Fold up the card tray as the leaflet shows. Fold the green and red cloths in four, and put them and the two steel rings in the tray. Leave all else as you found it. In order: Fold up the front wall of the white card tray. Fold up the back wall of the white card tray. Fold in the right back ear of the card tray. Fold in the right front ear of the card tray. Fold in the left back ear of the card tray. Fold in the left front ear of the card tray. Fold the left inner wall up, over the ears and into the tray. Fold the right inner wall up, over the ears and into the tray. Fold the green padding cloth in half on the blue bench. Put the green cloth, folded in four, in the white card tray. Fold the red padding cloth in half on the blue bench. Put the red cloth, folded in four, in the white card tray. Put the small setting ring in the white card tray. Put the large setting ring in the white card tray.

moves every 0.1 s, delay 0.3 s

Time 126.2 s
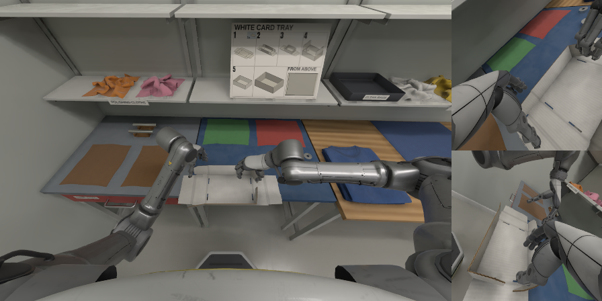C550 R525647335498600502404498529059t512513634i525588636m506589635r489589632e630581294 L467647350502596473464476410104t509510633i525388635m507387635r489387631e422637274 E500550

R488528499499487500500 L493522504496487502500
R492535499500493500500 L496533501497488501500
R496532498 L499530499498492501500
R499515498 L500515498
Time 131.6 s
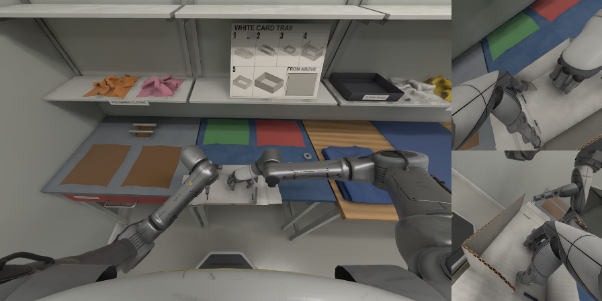C550 R518672336499600500400499501059t512513634i525589636m506588635r489589632e617587306 L482659337508594466495466406104t509510633i524392636m507387635r489387631e425640269 E500550

Ri500501500 Li501492497
hold
L499499500i501493497
Ri501500500m499506502
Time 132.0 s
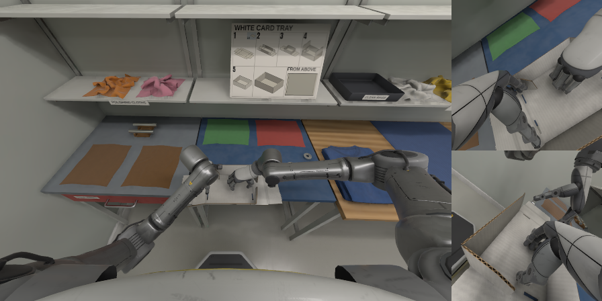C550 R518672336500600500400500501059t513513634i525589636m507588635r489589632e617587306 L482659337508594466495466406104t509510633i525389635m507387635r489387631e425640269 E500550

Ri500500499
hold
L496499497
Ri500499501m499507502 L489498493
Ri500499501 L482498491i500495498
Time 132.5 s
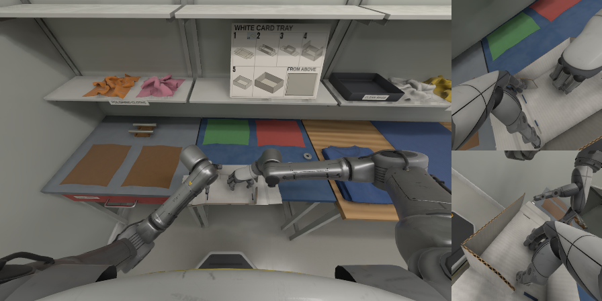C550 R518672336500600500400500501059t512513634i525589635m507588635r489589632e617587306 L482659337508594466495466406104t509510633i525387635m507387635r489387631e424640269 E500550

L478499492
L477499497
Rm500507502 L476500502i500501500
L476500505501500500500
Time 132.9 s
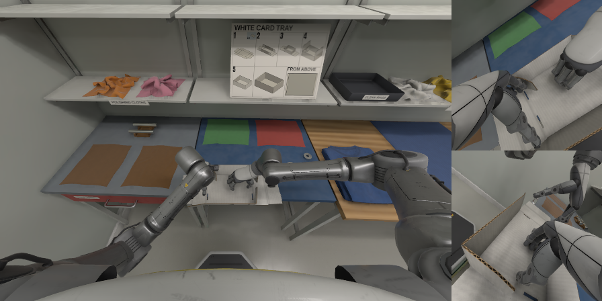C550 R518672336500600500400500501059t512513634i525589635m506588635r489589632e616587306 L479658335508594466495467406104t509510633i525387635m507387635r489387631e421640266 E500550

Ri500499500 L476499506504500500500
L482496497508500500500
Rm500508502 L493492482513501500500i500496499
L501490471516501499500
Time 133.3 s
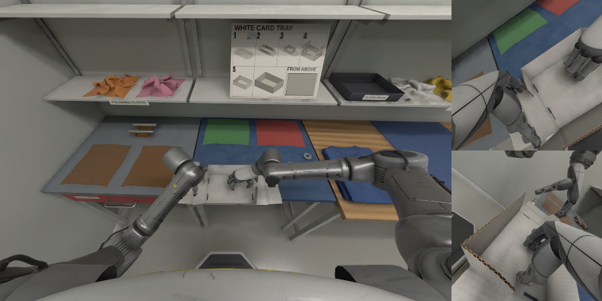C550 R518672336500600500400500501059t512513634i525589635m506588635r489589632e617587306 L468658335508594467494467406104t509510633i525390636m507387635r489387631e415640264 E500550

L504489467517501499500
L504491469517501499500
L504494472517501499500
Ri499498500 L505499479517501499500
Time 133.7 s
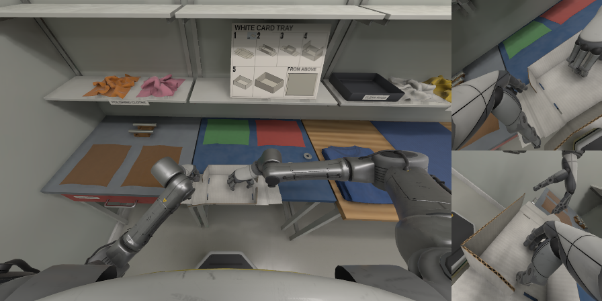C550 R518672336500600500400500501059t512513634i525589635m506588635r489589632e617587305 L464655330509598483493484402104t509510633i525389635m507387635r489387631e409641251 E500550

L506507488517501499500
Rm500509502 L506513495517501498500
Rt500502500 L506516498518501498500
L506516498518502499500e504492460
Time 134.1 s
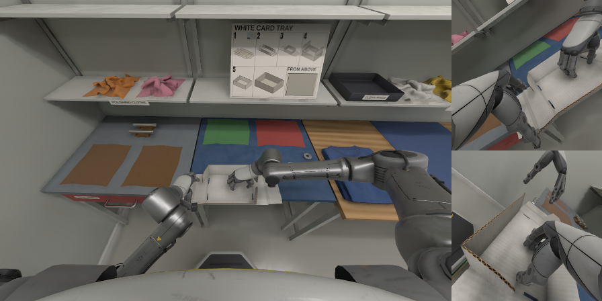C550 R518672336500600500400500501059t512513634i525589635m506588635r489589632e617587306 L465652320510599506492506401104t509510633i525388635m507387635r489387631e406640230 E500550

L506516498518502499500e510493462
L505514498514501499500e513495469
L503508498e509498483
Rt500502501m500509502
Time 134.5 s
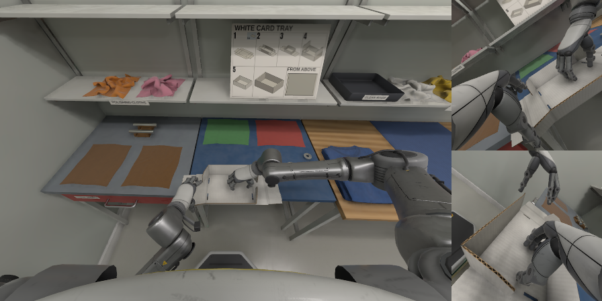C550 R518672337500600500400500501059t512513634i525589635m506588635r489589632e617587306 L468658320512594533491534407104t509510633i525388635m507387635r489387631e406637212 E500550

hold
hold
hold
Rm500510502
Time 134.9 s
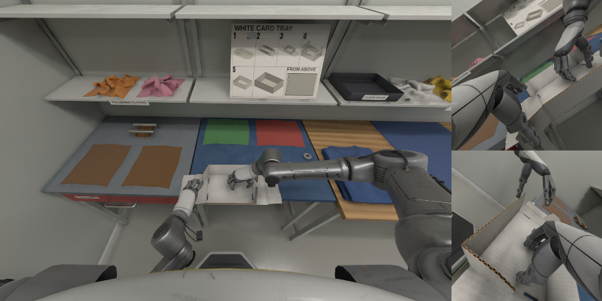C550 R518672337500600500400500501059t512513634i525589635m506588635r489589632e616587306 L469661320513589544490546412104t509510633i525388635m507387635r489387631e410636204 E500550

L501500500
hold
Ri500498500
hold
Rt500501499m501510502
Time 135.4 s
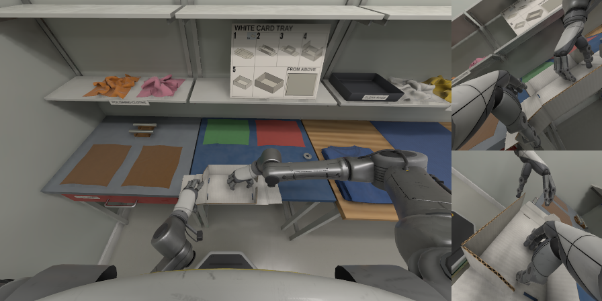C550 R518672337500600500400500501058t512514635i525589635m506588635r489589632e616587306 L469661320513589544490546412104t509510633i525388635m507387635r489387631e410636204 E500550

L499500501
L497498508
L495496515
L495495517
Ri500497501 L497496516
L499496515
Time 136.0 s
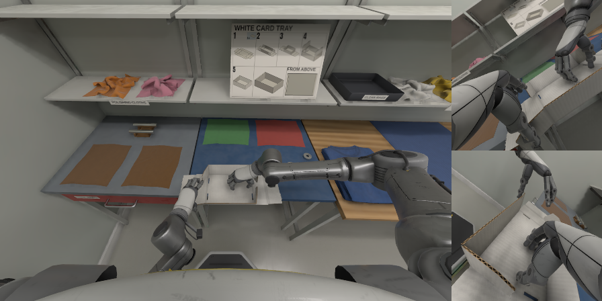C550 R518672337499600500400499501059t513513634i525589635m507588635r489589632e617587306 L468661322513589544490546412104t509510633i525388635m507387635r489387631e409637206 E500550

Rt500502501 L501496515
R501510498i500498500m500509502 L503496514
L505496513
L508496512
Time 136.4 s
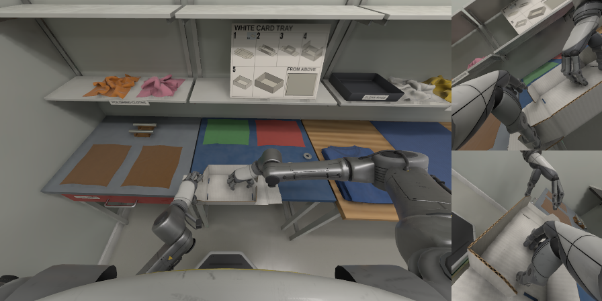C550 R518672337499600500400499502059t512513633i525588636m507589635r489589632e617587306 L468659328513589544490546411104t509510633i525388635m507387635r489387631e408638213 E500550

L510496512
Rm500508502 L512497510t500498501e505504516
L512498509t500497501e506504514
Ri500499500m500507502 L514498507
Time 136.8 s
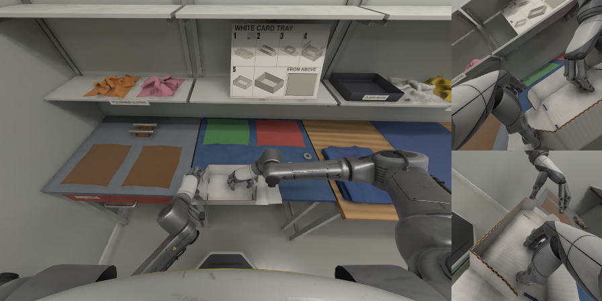C550 R518672337499600500400499501059t512513634i525588636m507590636r489589632e617587306 L471658334513589544490546412104t509512633i525388635m507387635r489387631e410641220 E500550

L515498504
Rm499507502 L515499502
Ri500499500m499506502 L515499501t500498501
Ri500499499 L515500499
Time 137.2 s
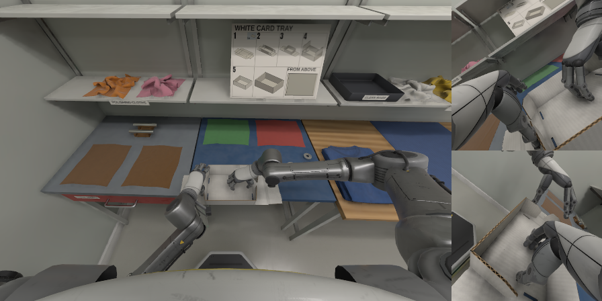C550 R518672337499600500400499501059t512513634i525588636m507590636r489589632e617587306 L476657338513589544490546412104t509510633i525388635m507387635r489387631e414642226 E500550

Rt500503500 L515501497
L514502494
Ri500501500 L512502493
Rm500505502 L507501495t500501500
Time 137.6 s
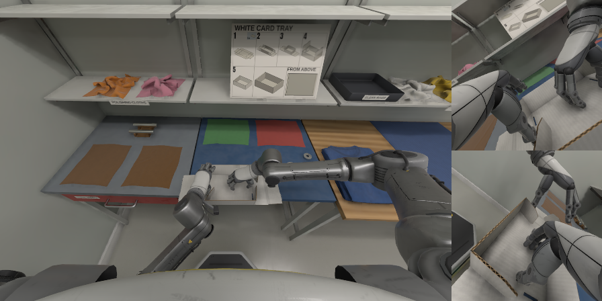C550 R518672337499600500400499501059t512513634i525587635m506590636r489589632e617587306 L483657338513589544490546412104t509509633i525388635m507387635r489387631e419644227 E500550

Rt500503499
Ri500501500 L500500500t500502499
Rm500504501
Rm500504502
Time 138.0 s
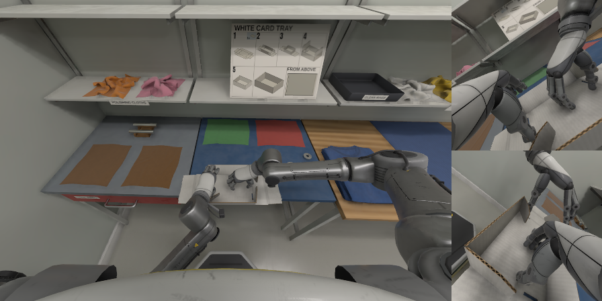C550 R518672337499600501400499501059t512513634i525587635m506590636r489589632e616587306 L487657336513589544490546412104t509509633i525388635m507387635r489387631e424645226 E500550

Rm500503502
hold
Rt500503501i500500501
Rm500502502 L496499501
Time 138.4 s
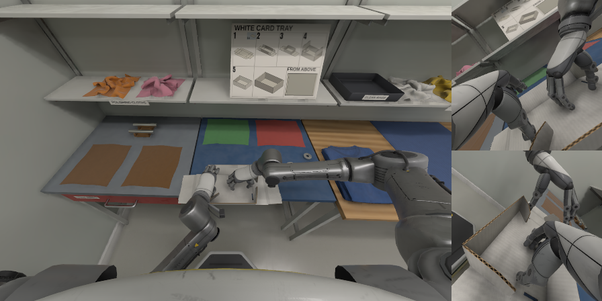C550 R518672336499600501400499501060t512513633i525588635m507590635r489589632e617587306 L487657336513589544490546412104t509510633i525388635m507387635r489387631e424645225 E500550

Rt501504501 L490499505
Ri500501500 L484499507
Rm500502502 L480498506t500501500e481497505
L479499502
Rm500501502 L479500498
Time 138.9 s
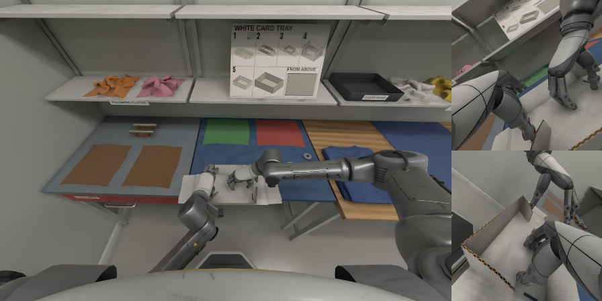C550 R518672337499600500400499501059t512513634i525588636m507590635r489589632e617587306 L485657336513589544490546412104t509510633i525388635m507387635r489387631e422645226 E500550

L479500494
L478499492
L483499492
Ri501502500m500501501
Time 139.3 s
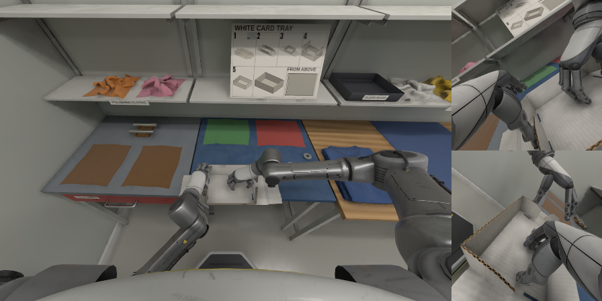C550 R518672336499600500400499501059t512513634i525588636m506590635r489589632e617587306 L477657338513589544490546411104t509510633i525388635m507387635r489387631e415643226 E500550

hold
Rt501505500m500500501
Ri500501500
L495499498501503499500t501496501i500503501m500504500r500504500
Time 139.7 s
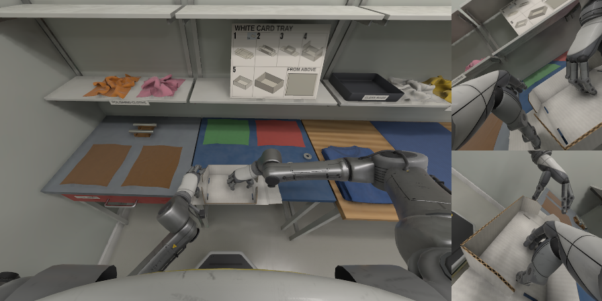C550 R518672337499600501400499501060t512513634i525588635m506589635r489589632e617587306 L470656335513589544490546412104t509511633i525388635m507387635r489387631e410641222 E500550

L488498496503509499500t501493501i500507501m500507500r500507500
L484497494504512498500t502490501i500510500m500510500r500510500
Rm500499502 L482497493504513498500t501491500i500510499m500511500r500510500
L483496493504513498500t501494500i500509499m500511500r500511500
